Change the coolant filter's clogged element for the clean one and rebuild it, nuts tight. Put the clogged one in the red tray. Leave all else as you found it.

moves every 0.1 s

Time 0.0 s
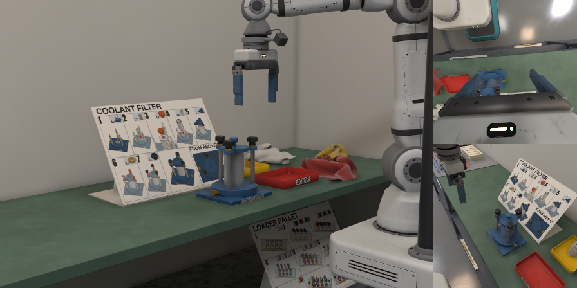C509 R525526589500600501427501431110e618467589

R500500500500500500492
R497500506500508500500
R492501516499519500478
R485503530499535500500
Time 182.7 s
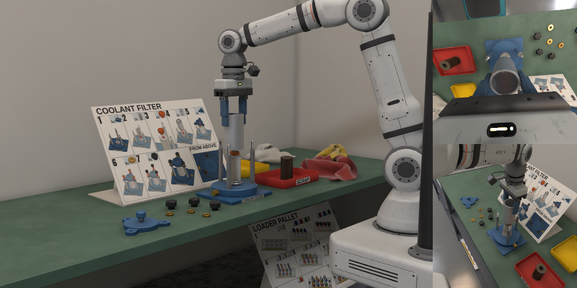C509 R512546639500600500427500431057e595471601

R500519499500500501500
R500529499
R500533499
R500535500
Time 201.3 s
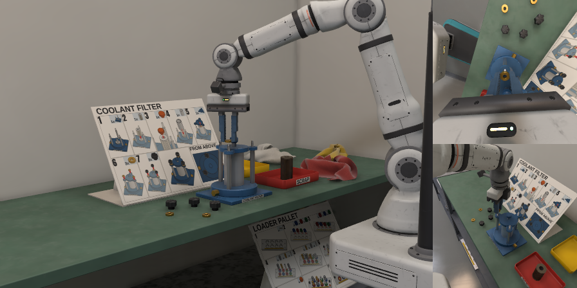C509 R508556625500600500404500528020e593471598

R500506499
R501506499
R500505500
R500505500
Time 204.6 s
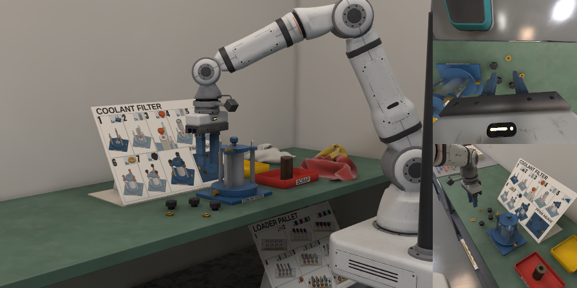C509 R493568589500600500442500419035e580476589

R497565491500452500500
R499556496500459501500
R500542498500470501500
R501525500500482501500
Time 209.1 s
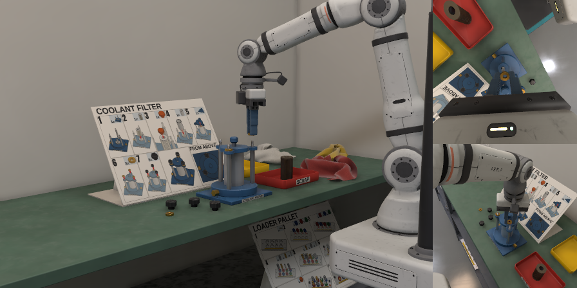C509 R526553641500600500523500403020e604469598

hold
R500501500
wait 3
R500500500
hold
R500501500
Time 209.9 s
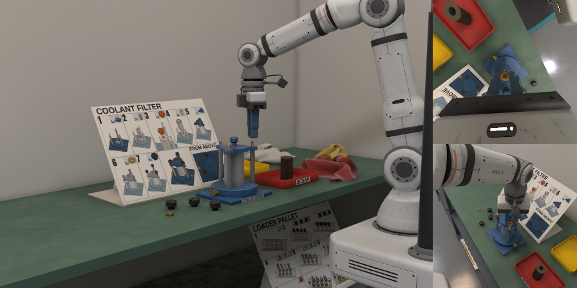C509 R526555642500600500523500403020e604469599

hold
R500500500
hold
R500501500
R500503500
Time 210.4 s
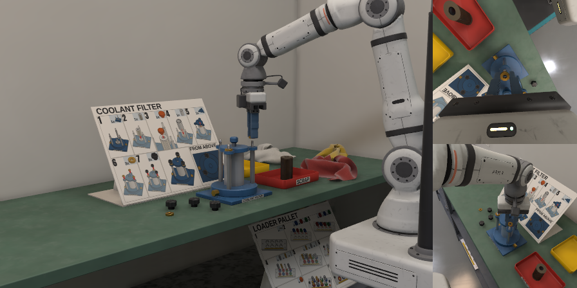C509 R526555642500600500523500403020e604469599

R500505500
R501505500
R501505500
R500505500
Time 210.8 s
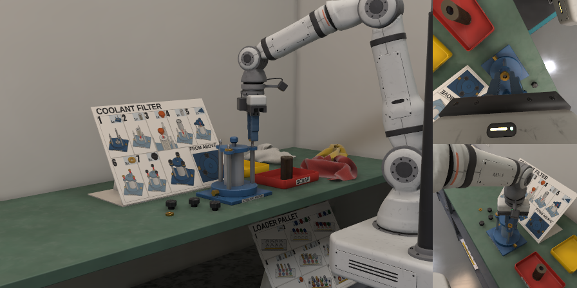C509 R526557642500600500523500403020e603469599

R500506500
R500506500
R500505500
R500504500
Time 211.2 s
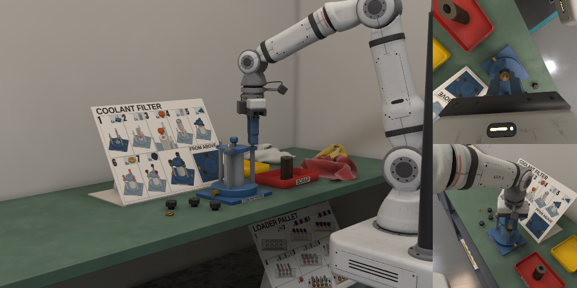C509 R526560642500600500523500403020e602469599

R500505500
R500505500
R500504500
hold
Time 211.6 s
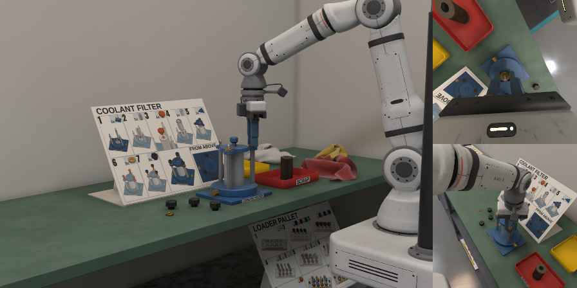C509 R526561642500600500523500403020e602470600

hold
R501501500500500500512
hold
hold
hold
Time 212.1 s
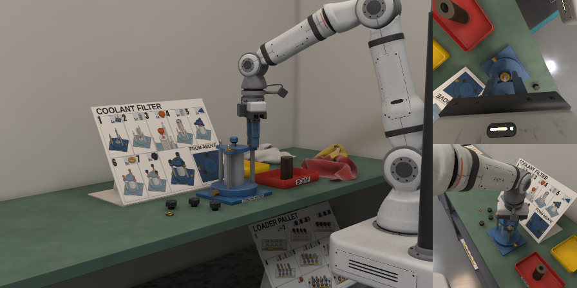C509 R526562642500600500523500403032e602470600

R500496499
R500488500
R500480500
R500476500
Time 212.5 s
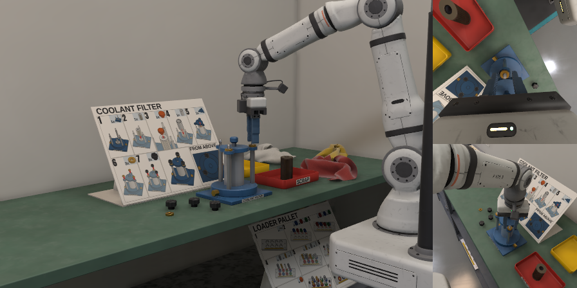C509 R526557642500600500523500403032e603469599

R498478498
R495483496
R486489488500501500500
R474494476500502500500
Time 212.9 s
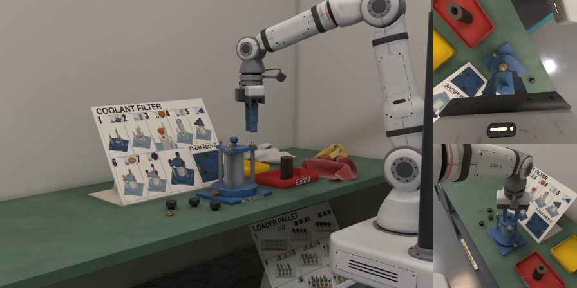C509 R524550640500600500523500403032e604469598

R463498465500503499500
R456499459499504499500
R452500456499504500500
R451500455500504501500
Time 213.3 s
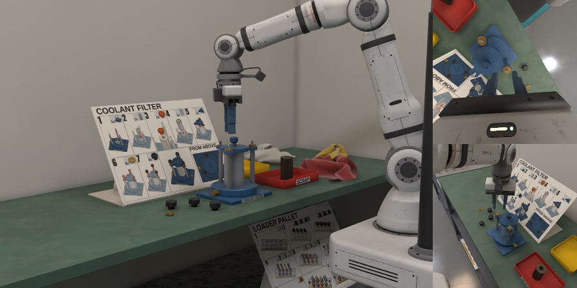C509 R507549624501600500518500402032e593471598

R452500454500504501500
R452500455499504500500
R452503455499504500500
R452508456500504501500
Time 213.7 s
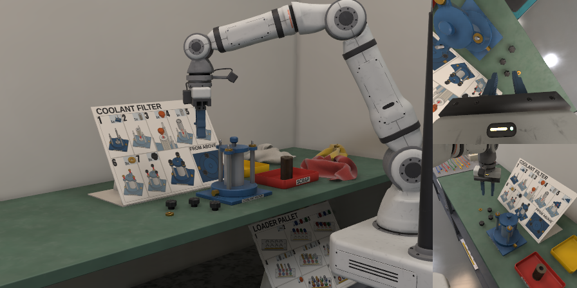C509 R487550606501600500512500401032e577477594

R458520460500504501503
R466537468499504501500
R475553477499504500500
R483561485500504500500
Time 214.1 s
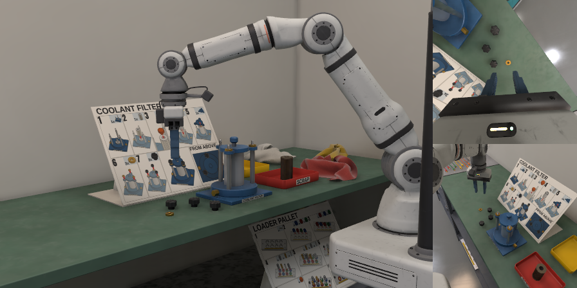C509 R472563592500600500506500400035e563486590

R490563491500504501500
R495562495500504501500
R498553498499504501500
R500539499
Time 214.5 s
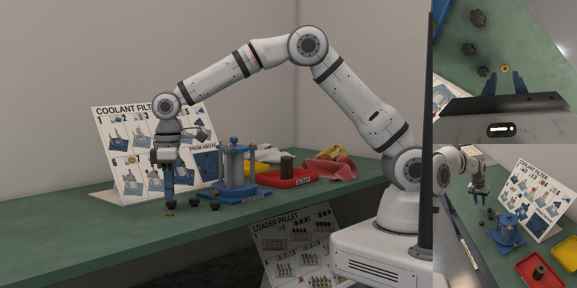C509 R469588589500600500501500400035e554493589

R500523500500502500500
hold
R500502500
hold
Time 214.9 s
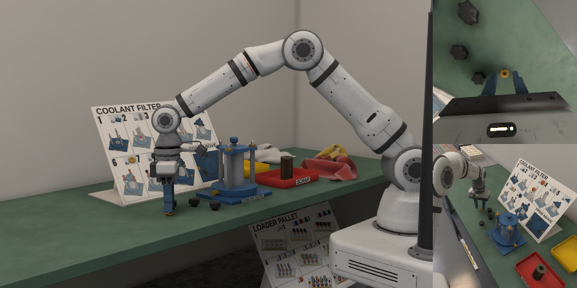C509 R469594589500600500499500400035e552495589

hold
hold
R500505500500500500497
R500509500
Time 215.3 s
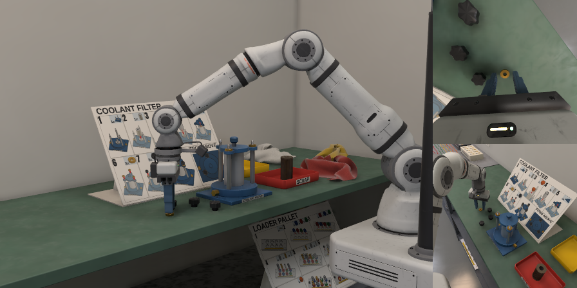C509 R469595590500600500499500400032e552495589

hold
hold
R500501500
R500503500
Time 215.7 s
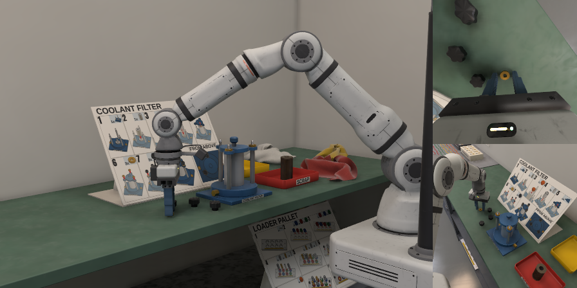C509 R469597590500600500499500400032e551495589

R500503500
hold
hold
R500500500500500500484
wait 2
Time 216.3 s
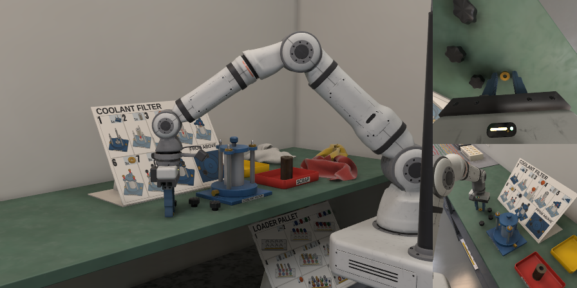C509 R469597590500600500499500400031e551496589

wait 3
R500500500500500500494
hold
hold
R500490500500501500500
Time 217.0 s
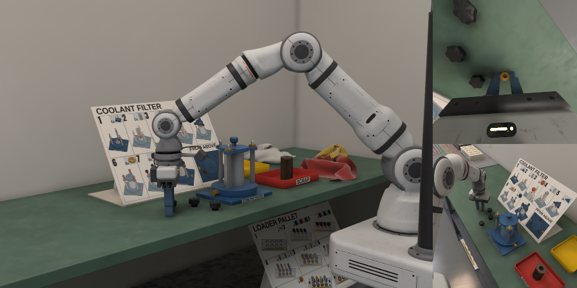C509 R469597590500600500499500400021e551496589

R500478500500503500500
R501460502500508501500
R503448505500512500500
R505440510500514500500
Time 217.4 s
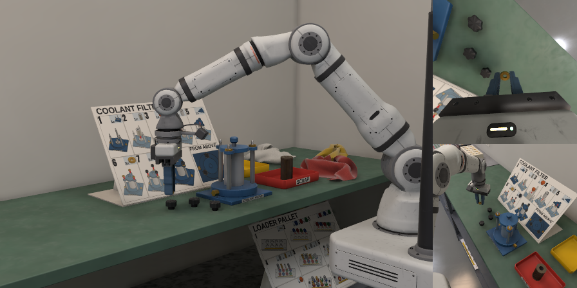C509 R470580591500600500487500401021e556491590

R508439515500514499500
R513442524500515499500
R518448532500515500500
R523459541500515500500
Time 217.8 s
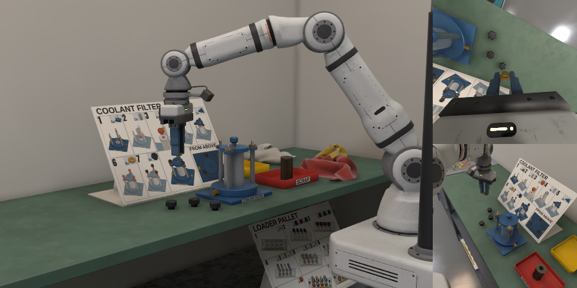C509 R476557601499600500466500406021e566484593

R526469548500515500500
R529482554500515499500
R531492556500515499500
R532498557500515499500
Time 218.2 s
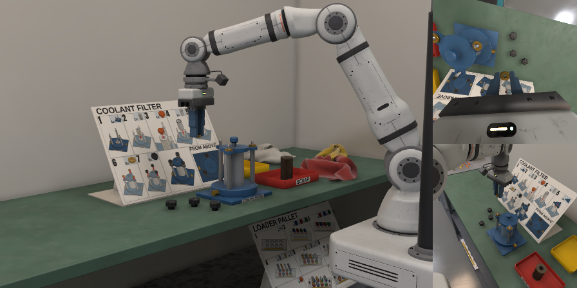C509 R488551623500600499447499415021e576479600

R532500557501515500500
R531502555501515500500
R529505550501514500500
R521509537500511500500
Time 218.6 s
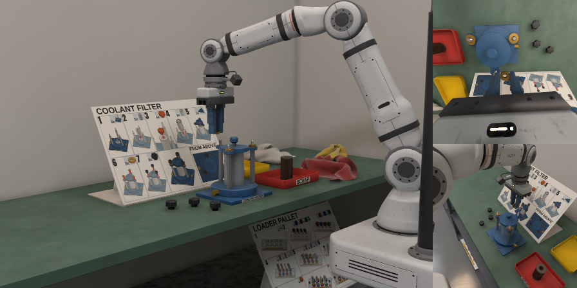C509 R500552645500600500431499428021e583476606

R513511523500507500500
R505509510501504499500
hold
hold
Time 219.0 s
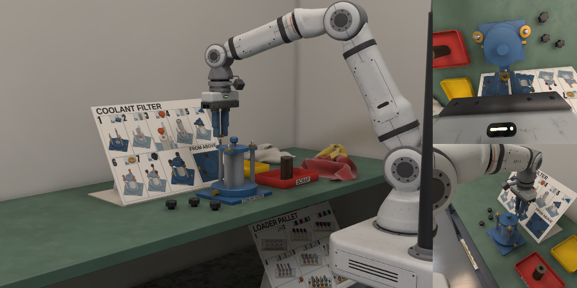C509 R502555649500600500427500431021e583476608

hold
hold
R500502499
R500504499
R500505500
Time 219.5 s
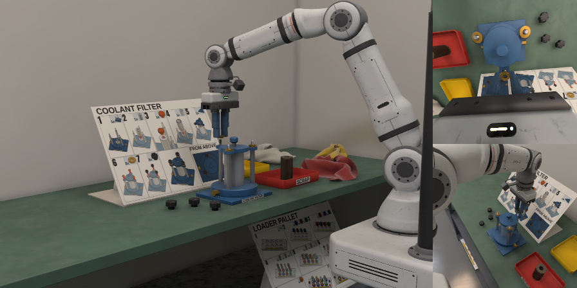C509 R502556648500600500427500431021e583476608

R500505500
R500506500
R500506500
R500505500
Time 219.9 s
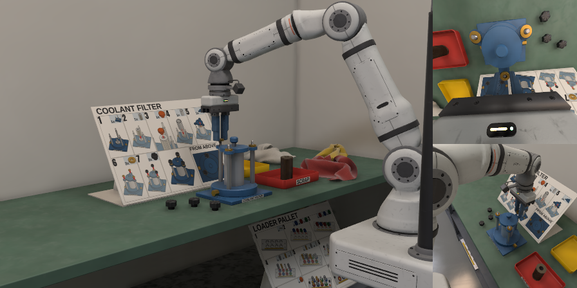C509 R502558648500600500427500431021e583477608

R500505500
R500505500
R500505500
R501505500
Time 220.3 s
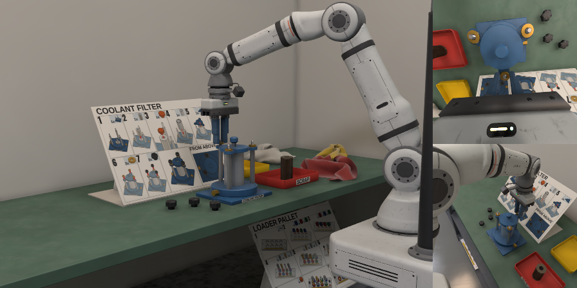C509 R502560648500600500427500431021e582477608

R501505500
hold
hold
R500501500500500500511
hold
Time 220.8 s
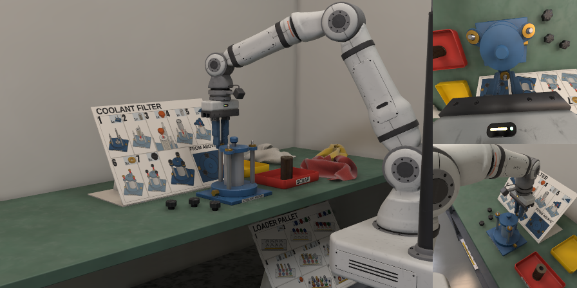C509 R502561648500600500427500431021e582477609

hold
hold
hold
hold
R500498500
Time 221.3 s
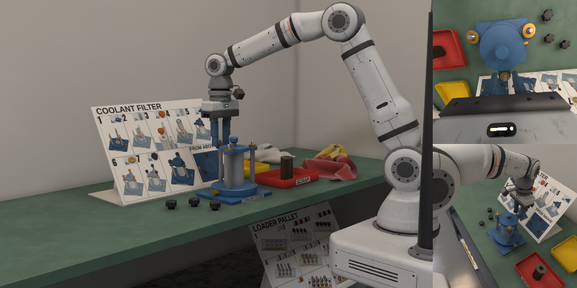C509 R502562648500600500427500431032e582477609

R500492500
R500484500
R500478499
R500476499
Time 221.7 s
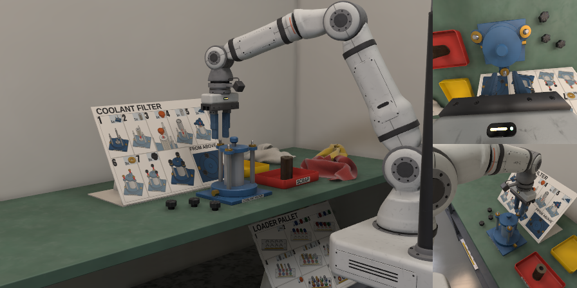C509 R502555648500600500427500431032e583476608

R500479496500498500500
R499485490500496500500
R497492474500491500500
R496496457500485500503
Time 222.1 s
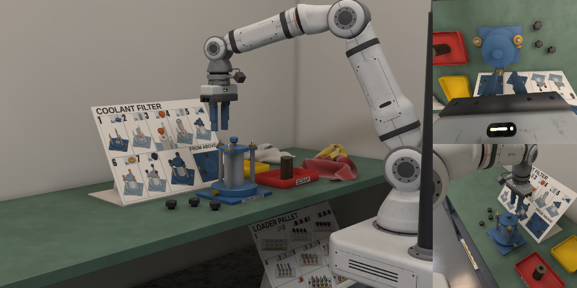C509 R502550641500600500434500425032e585475605

R496498443500481500500
R495499438499479500504
R495500438499479500500
R495504442500479500500
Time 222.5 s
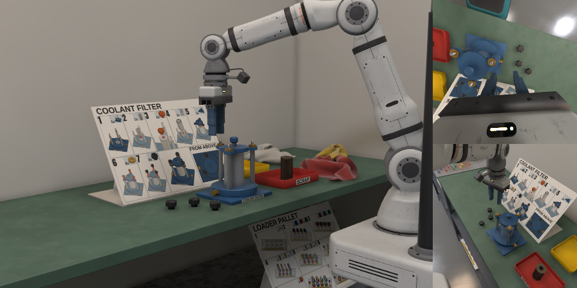C509 R499550617500600500458500409036e588473597

R496518451500480500500
R497535462499480500503
R498551475499479500500
R499559484499478501500
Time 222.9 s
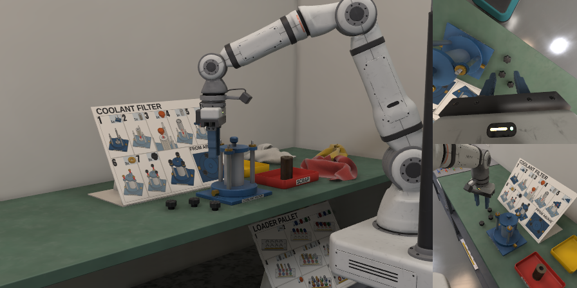C509 R498565603500600500487500401039e585474593

R500562491500479501500
R500559495500480500500
R500546498500484500500
R500531499500489500503
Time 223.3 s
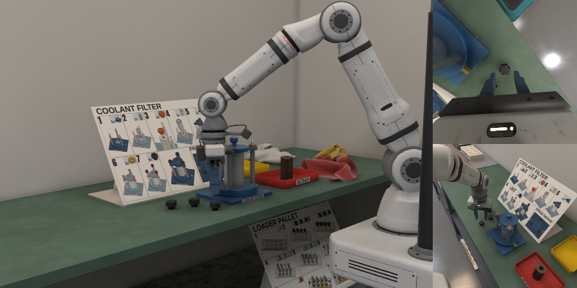C509 R497587601500600500512500401039e576478593

R501515500500495501500
R501505500500498501500
hold
hold
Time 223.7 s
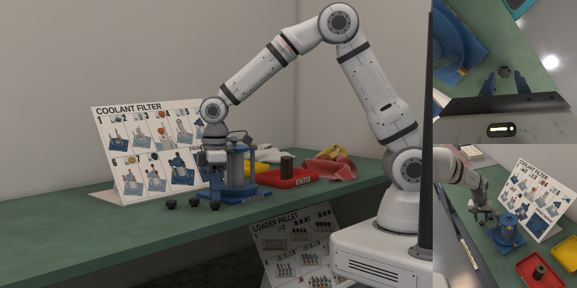C509 R498589601500600500516500401042e575479593

hold
hold
R500507501500500500496
R500514501
R501517501
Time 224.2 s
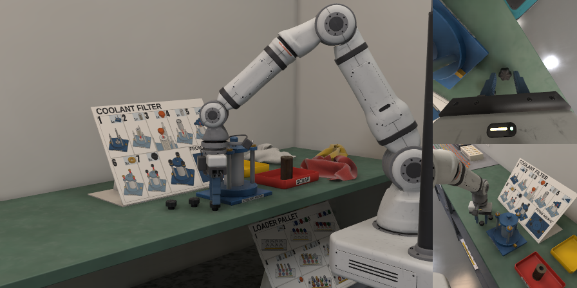C509 R498593601500600500516500401038e573479594

R501512500
R500506500500501500500
hold
hold
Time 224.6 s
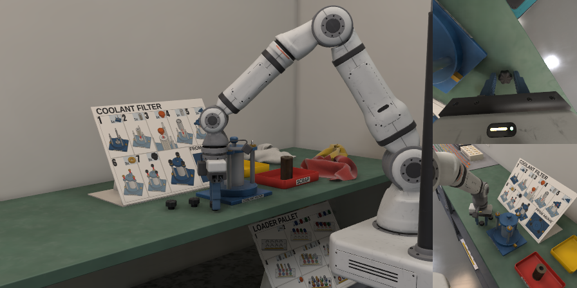C509 R498596601500600500515500401038e571480594

hold
R500500500500500500479
hold
hold
hold
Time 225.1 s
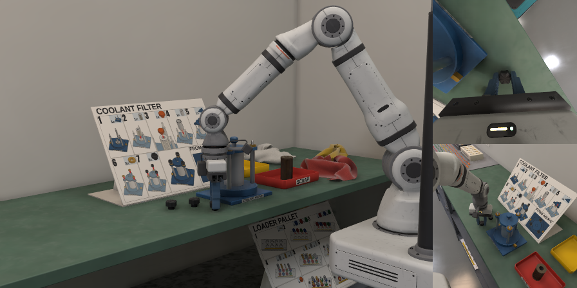C509 R498596601500600500515500401025e571481594

hold
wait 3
R500490500500493500500
R500479500500484500500
R500465500500469500500
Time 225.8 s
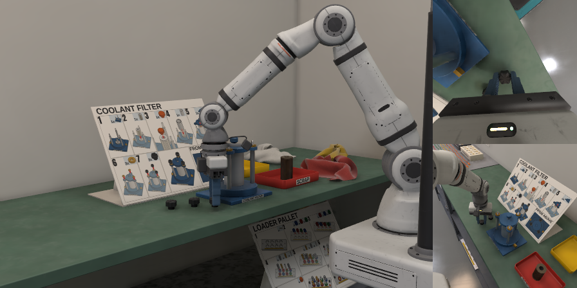C509 R498592601500600500525500403025e573479594

R500456500500456500500
R501450501500448500500
R501448502500446500500
R501448504500445500500
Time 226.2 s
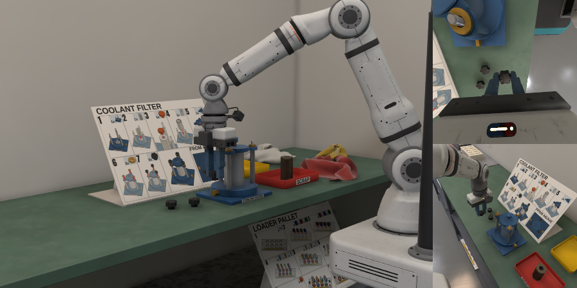C509 R498573601500600500580500440025e582475593

R501449506500446500500
R504452510500447501500
R506457515500449501500
R508471523500454500500
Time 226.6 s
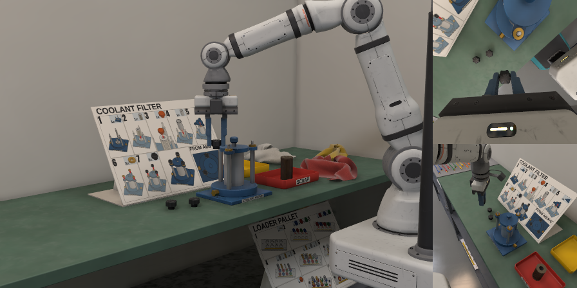C509 R500553605499600500599501510025e590472593

R511487529500458500500
R514499537500455500500
R517504541500452500500
R514509534500459500500
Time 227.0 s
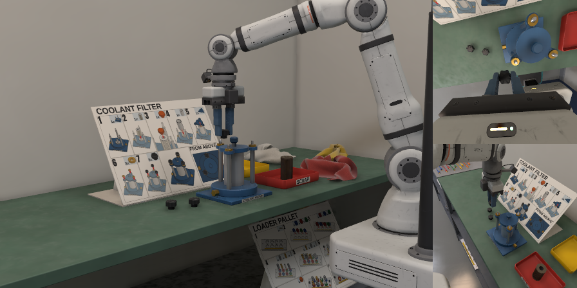C509 R505550619500600500574500568025e593471596

R509512522500470500500
R504509509501484501500
hold
R500500500500499500500
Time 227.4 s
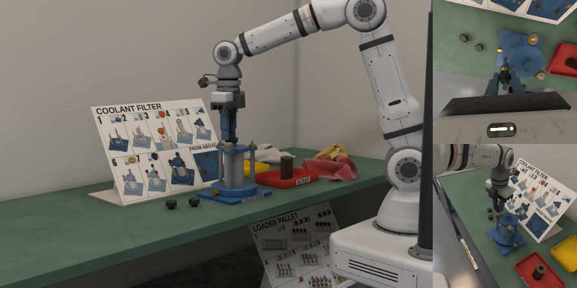C509 R508554625500600500552500585025e594471598

hold
hold
hold
R501502500
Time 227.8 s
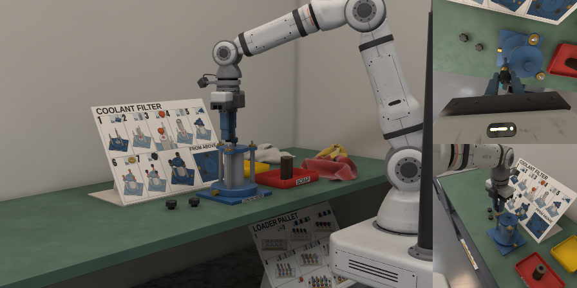C509 R508553625500600500552500585025e593471598

R500504500
R500505500
R500505500
R501505500
